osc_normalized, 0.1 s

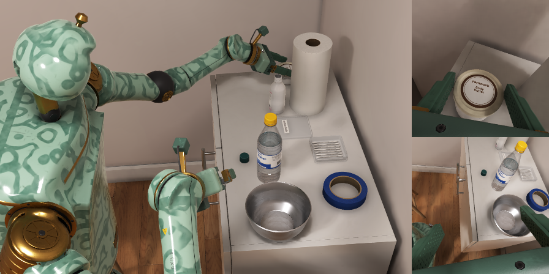R 379 -42 1059, 23 71 -66, 93 4 37, 110. L 662 644 859, 86 13 -49, 15 -99 1, 71. Camera 396 -792 1870, -1 74 -67, 100 -4 -5

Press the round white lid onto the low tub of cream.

[0.000, 0.000, 0.000, 0.000, 0.000, 0.000, -1.00, 0.000, 0.002, 0.033, -0.002, -0.005, 0.001, -0.10]
